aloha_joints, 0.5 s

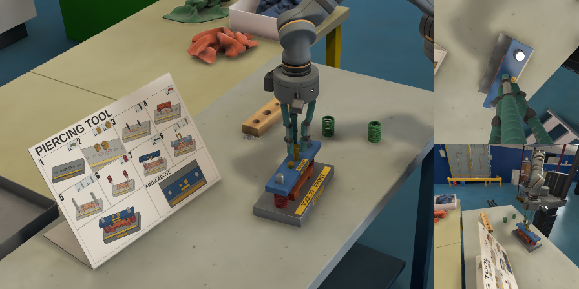R joints 8 -66 36 95 -15 57 57, 429 315 136, 1 1 -100, -25 -97 -2, 21. Torso joints 824. Base. Camera -316 1513 1081, 53 -65 -55, -80 -59 -8
[0.147, -1.157, 0.622, 1.651, -0.270, 0.993, 1.000, 0.16, 0.824, 0.000, 0.000, 0.000]

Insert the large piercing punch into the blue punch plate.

[0.134, -1.148, 0.661, 1.651, -0.277, 0.967, 1.400, 0.08, 0.823, 0.000, 0.000, 0.000]
